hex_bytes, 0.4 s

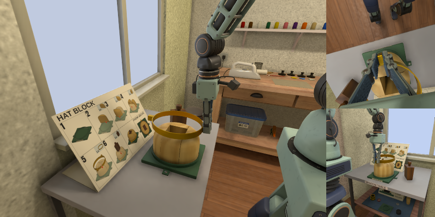R 167 327 537, 10 99 -4, -38 0 -93, 13. Base. Camera 496, 1 43 90, 100 -2 0

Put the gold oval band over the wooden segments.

7FB80086C80080D800FFF800800800
